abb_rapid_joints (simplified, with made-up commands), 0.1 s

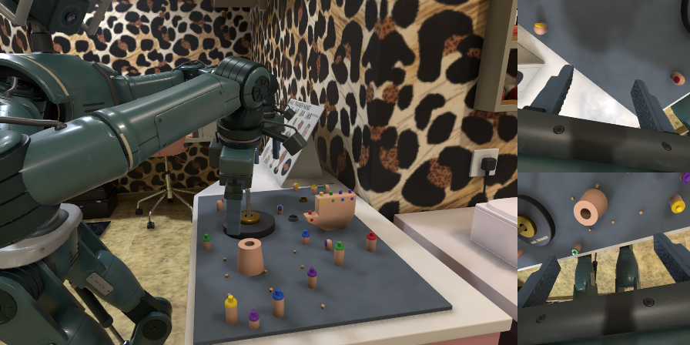R joints 69 69 -57 112 -77 95 -126, 397 -279 173, -5 30 -95, -21 -94 -28, 110. L joints 99 31 -101 85 98 -85 -8, 522 151 140, 0 0 -100, -87 -50 0, 69. Torso joints 379. Base. Camera 355 -815 386, 14 95 -29, 99 -16 -3
T_ROB_R: MoveAbsJ [68.7,69.1,-57.4,111.7,-77.5,95.0,-125.7], v10, fine, tool0;
T_ROB_R: g_MoveTo 110.0;
T_ROB_L: MoveAbsJ [99.1,31.4,-101.1,84.5,98.2,-84.7,-7.9], v10, fine, tool0;
T_ROB_L: g_MoveTo 68.5;
Set_torso [378.6];
Set_base [0.0,0.0,0.0];

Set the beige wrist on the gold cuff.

T_ROB_R: MoveAbsJ [76.2,64.1,-65.2,111.9,-80.0,95.8,-124.5], v400, fine, tool0;
T_ROB_L: MoveAbsJ [99.0,31.5,-101.1,84.6,98.1,-84.5,-7.9], v10, fine, tool0;
Set_torso [380.5];
